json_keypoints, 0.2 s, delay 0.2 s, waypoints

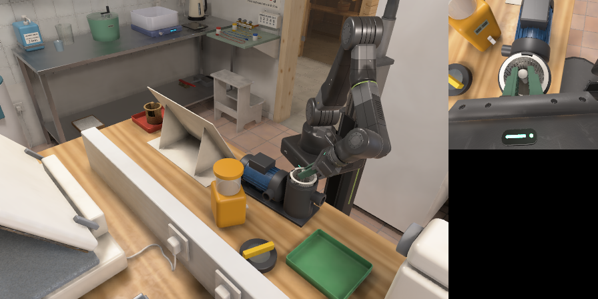R 363 330 170, 40 -52 -75, -79 -61 0, 15. Base. Camera 918 1028 854, -30 -76 -57, -93 37 0
{"arm": {"points": [314.1, 392.8, 260.2, 376.3, 341.1, 169.9, 348.9, 319.8, 169.9]}, "base": [0.0, 0.0, 0.000]}

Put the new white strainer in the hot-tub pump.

{"arm": {"points": [314.4, 391.8, 251.8, 370.4, 335.2, 161.5, 354.5, 323.1, 161.5]}, "base": [0.0, -0.2, 0.000]}
